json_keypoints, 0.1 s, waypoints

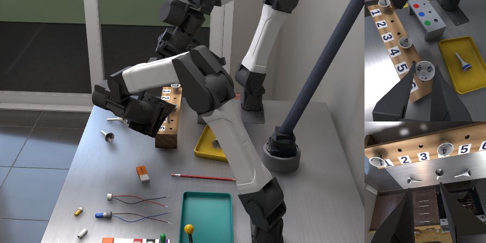R 299 -207 151, 49 -3 -87, 0 100 -4, 44. L 311 -76 125, -45 -67 -59, -82 58 -3, 29. Camera 211 1195 851, 4 -85 -52, -100 -5 1
{"right": {"points": [239.7, -203.7, 255.4, 298.9, -239.0, 152.1, 298.8, -175.5, 149.9]}, "left": {"points": [365.1, 3.9, 195.8, 290.8, -62.3, 124.4, 330.5, -90.5, 125.8]}}

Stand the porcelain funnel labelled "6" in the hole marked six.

{"right": {"points": [238.9, -203.8, 255.5, 297.9, -239.3, 152.2, 297.8, -175.7, 149.9]}, "left": {"points": [362.1, 6.1, 184.4, 287.9, -61.4, 114.6, 325.1, -87.9, 115.6]}}
